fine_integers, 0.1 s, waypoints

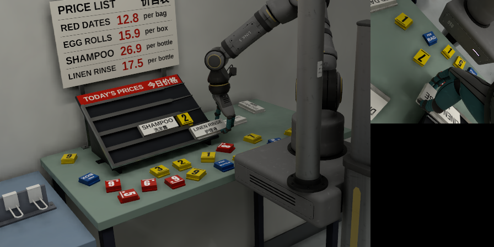R 415 48 59, 56 -4 -83, -83 1 -56, 35, tips 12 15 104, 18 62 105, 4 63 105. Base. Camera -725 858 574, 81 -48 -34, -53 -85 -7
41518,4791,5892,-18704,19180,-6166,3465,1247,1493,10435,1773,6176,10525,353,6260,10501,0,0,0

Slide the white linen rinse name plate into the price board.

41631,11806,5713,-18474,18986,-5389,1961,1471,3495,9949,1686,4816,10226,369,5510,10311,-10,2,-1
